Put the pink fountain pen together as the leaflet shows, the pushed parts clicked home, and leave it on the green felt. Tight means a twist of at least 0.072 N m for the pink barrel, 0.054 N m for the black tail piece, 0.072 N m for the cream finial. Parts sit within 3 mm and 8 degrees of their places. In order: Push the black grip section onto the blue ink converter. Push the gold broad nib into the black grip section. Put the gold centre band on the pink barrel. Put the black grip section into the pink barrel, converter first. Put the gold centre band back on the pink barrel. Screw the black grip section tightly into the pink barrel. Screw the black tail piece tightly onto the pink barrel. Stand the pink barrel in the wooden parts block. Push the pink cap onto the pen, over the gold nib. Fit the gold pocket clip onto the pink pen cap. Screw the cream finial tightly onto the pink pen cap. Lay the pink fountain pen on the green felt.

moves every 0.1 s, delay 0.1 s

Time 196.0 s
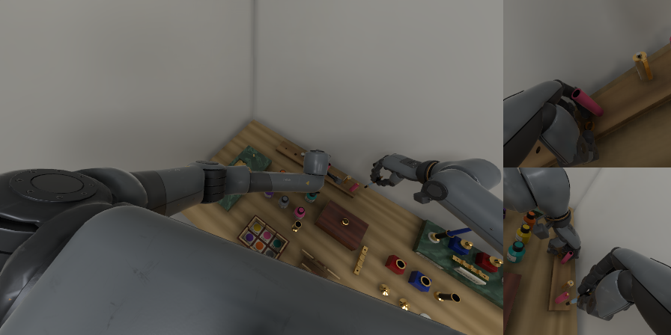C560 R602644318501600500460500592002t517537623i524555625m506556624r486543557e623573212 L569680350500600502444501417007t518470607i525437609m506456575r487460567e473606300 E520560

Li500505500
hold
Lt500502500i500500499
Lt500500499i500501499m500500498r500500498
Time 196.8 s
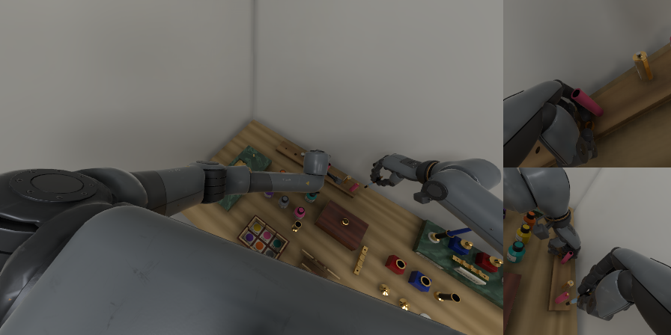C560 R602644318501600500460500592002t517537623i524555625m506556624r486543557e623573212 L569680350500600502444501417003t517469606i525442608m506456572r487460564e473606300 E520560

Li500502500m500500497
Lt501497500m500500497r500499498
Lm500500497r500499498
L500498500i500503499
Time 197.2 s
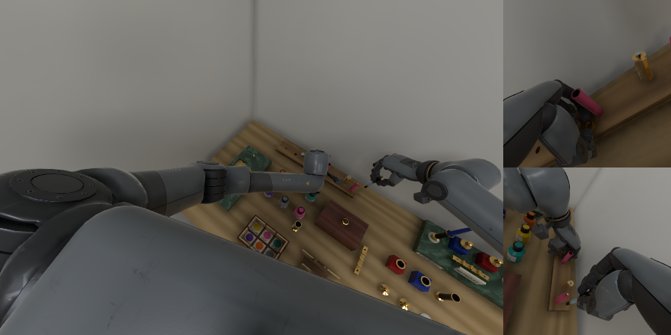C560 R602644318501600500460500592002t517537623i524555625m506556624r486543557e623573212 L569680350500600502444501417003t517469607i525442608m506456569r487460561e473606300 E520560

L499494500
L499484500
Rt502509498 L499470500
L506463498501505500500
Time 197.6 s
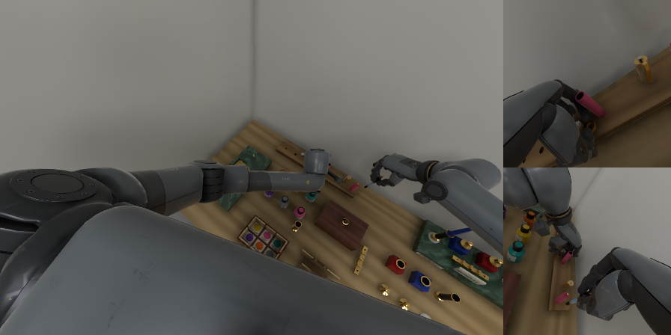C560 R602644318501600500460500592002t517537623i524555625m506556624r486543557e623573212 L569677350500600502444501417003t518468607i525443609m506456567r487459560e471606301 E520560

L517464497501513500500
L520475497500515501500
Rt501508497i500496498m500495497 L512492498500509501500
Rt500506498m500496498 L505502499500504500500
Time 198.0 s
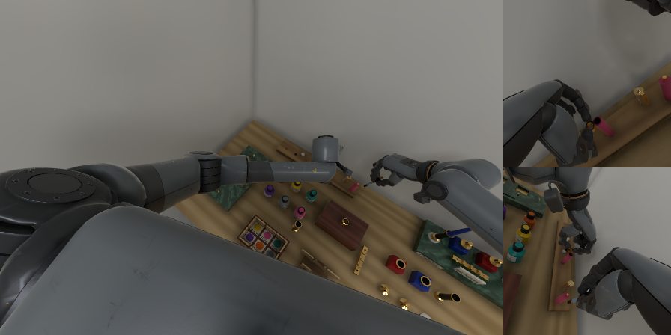C560 R602644318501600500460500592002t518536624i524555625m506556624r486543557e623573212 L575663349500600503433502426003t518468607i525443609m506456567r487459560e471603306 E520560

Ri500497499
hold
L499500500
hold
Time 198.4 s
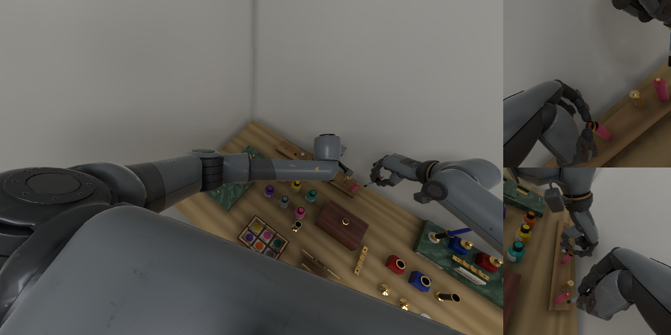C560 R602644318501600500460500592003t517536624i524555625m506556624r486543557e623573212 L576663348500600503430502429003t518468607i525443609m506456567r487459560e472602306 E520560

hold
hold
L501501500
L502502500
